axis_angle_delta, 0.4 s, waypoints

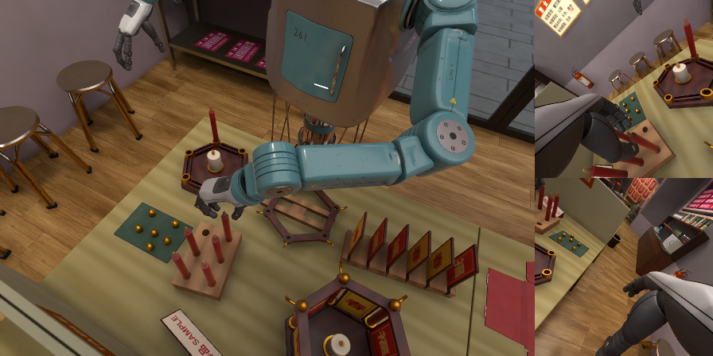R 400 -380 1035, 0 0 -100, 100 0 0, 96, tips 15 -12 123, 24 105 124, 6 106 125. L 577 116 963, 0 0 -100, -46 89 0, 28, tips 15 -25 125, 24 -68 125, 7 -68 125. Base. Camera 762 377 1500, -47 -38 -80, -66 75 3

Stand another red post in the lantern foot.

right index: 0.0 0.0 0.0; middle: 0.0 0.0 0.0
left position: 0.0 0.0 -3.3; rotation: -0.30 -0.89 -0.35 0.1; gripper: 2.8; thumb: 0.0 0.0 0.0; index: 0.0 -0.1 0.0; middle: 0.0 0.0 0.0
